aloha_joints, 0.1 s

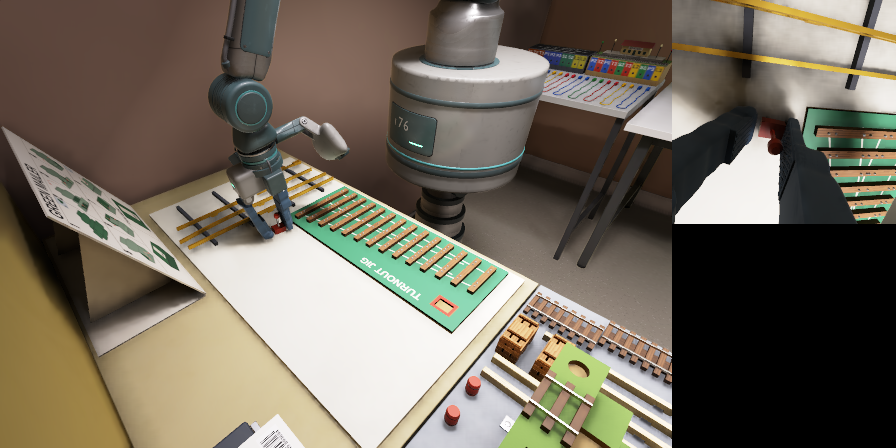R joints -4 57 102 2 31 -87, 521 41 704, -17 0 -99, -99 0 17, 28. Torso joints 172. Base. Camera 744 575 1126, -43 -67 -60, -83 56 -2
[-0.077, 0.992, 1.785, 0.027, 0.533, -1.520, 0.32, 0.172, 0.000, 0.000, 0.000]

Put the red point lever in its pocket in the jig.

[-0.078, 0.997, 1.785, 0.027, 0.526, -1.519, 0.32, 0.172, 0.000, 0.000, 0.000]
